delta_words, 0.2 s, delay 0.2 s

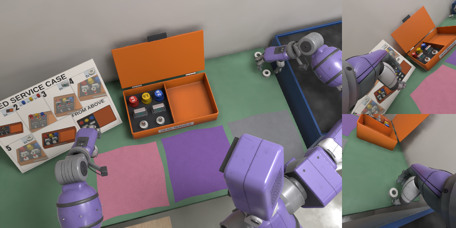R 366 1254 767, 0 100 0, -95 0 30, 48, tips 15 15 124, 24 78 125, 6 78 125, -10 41 66. L -273 1097 391, 0 98 17, -1 17 -98, 37, tips 15 -20 124, 21 -73 126, 4 -73 125, -12 -73 121. Base. Camera 1300, -2 91 41, 100 3 0

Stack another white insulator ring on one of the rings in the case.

R right 1 down 15 open 1t500500500i500500500m500500500r500500499 L right 0 close 1t500500500 B500500500
